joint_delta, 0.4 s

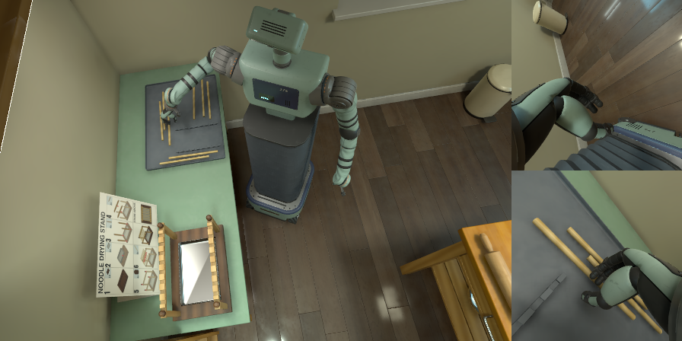R joints -40 31 28 104 47 -67 58, 115 -588 834, -8 15 -99, 49 -85 -17, 22, tips 13 23 104, 18 58 105, 4 57 106. L joints -12 16 -10 46 38 -68 148, 39 354 555, 5 -40 -92, 79 -55 28, 30, tips 13 -18 104, 17 -61 105, 3 -60 105. Torso joints 369. Base. Camera 824 275 2300, -36 -20 -91, -36 93 -6

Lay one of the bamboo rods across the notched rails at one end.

R505450507506366594489499t500500500i500498500m500500500 L500500500500500500500499t500500500 B500500500
